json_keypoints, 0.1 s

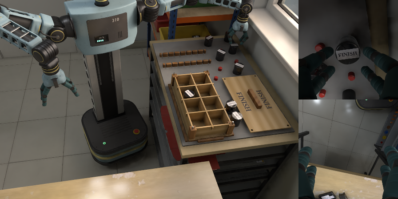R 363 -303 207, 0 0 -100, 0 100 0, 112, tips 19 -66 131, 19 66 131, -19 66 131, -19 -66 131. L 208 753 94, 0 0 -100, 52 86 0, 46, tips 19 31 131, 19 -31 131, -19 -31 131, -19 31 131. Base. Camera 1195 -300 980, -62 30 -72, 42 91 2
{"right": {"points": [363.8, -303.0, 326.7, 363.5, -368.8, 206.6, 363.4, -237.1, 206.7], "thumb": [18.6, -65.8, 131.2], "index": [18.6, 65.7, 131.2], "middle": [-18.6, 65.7, 131.2], "ring": [-18.6, -65.7, 131.2]}, "left": {"points": [207.5, 753.1, 214.2, 224.8, 781.3, 94.3, 190.8, 725.3, 94.1], "thumb": [19.0, 30.7, 130.9], "index": [18.6, -31.0, 130.6], "middle": [-18.6, -31.2, 130.9], "ring": [-18.6, 30.8, 130.6]}, "base": [0.0, 0.0, 0.000]}

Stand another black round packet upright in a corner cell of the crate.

{"right": {"points": [363.7, -303.1, 326.7, 363.5, -368.8, 206.6, 363.4, -237.1, 206.8]}, "left": {"points": [208.0, 752.2, 210.1, 224.9, 780.5, 90.1, 191.4, 724.1, 90.0], "thumb": [19.0, 30.9, 130.9], "index": [18.6, -31.7, 130.6], "middle": [-18.6, -30.5, 130.9], "ring": [-18.6, 30.4, 130.6]}, "base": [0.1, 0.0, 0.000]}
